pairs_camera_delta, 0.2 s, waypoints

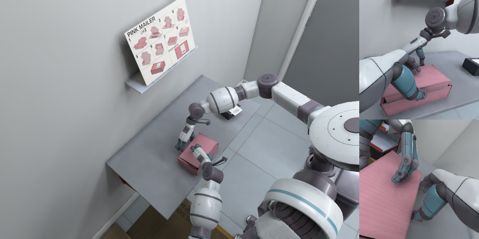R 46 162 1488, 4 59 80, -67 61 -42, 79, tips 21 8 153, 30 108 154, 6 108 154. L 150 200 1398, 26 0 97, 78 59 -21, 66, tips 21 -14 153, 30 -99 155, 6 -102 155. Base. Camera 2212, -5 -59 -81

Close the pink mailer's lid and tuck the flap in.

R: position x=+0 y=+0 z=+0 grip=+1 thumb thumb_x=+0 thumb_y=+0 thumb_z=+0 index index_x=+0 index_y=+0 index_z=+0 middle middle_x=+0 middle_y=+0 middle_z=+0 | L: position x=+3 y=+3 z=+0 rotation rx=-1.9 ry=+2.1 rz=-1.4 grip=+3 thumb thumb_x=+0 thumb_y=+1 thumb_z=+0 index index_x=+0 index_y=-2 index_z=+0 middle middle_x=-1 middle_y=+2 middle_z=-1
